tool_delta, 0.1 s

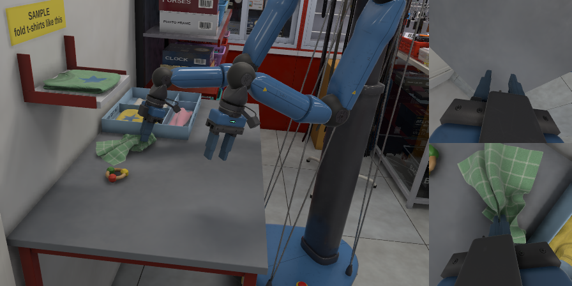R -214 586 1231, -28 94 -21, -60 0 80, 3. L 37 482 931, -23 96 -13, 83 26 49, 40. Base. Camera 1443, 3 43 90, 100 -7 0

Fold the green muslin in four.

R498498500500499500497 B500500500
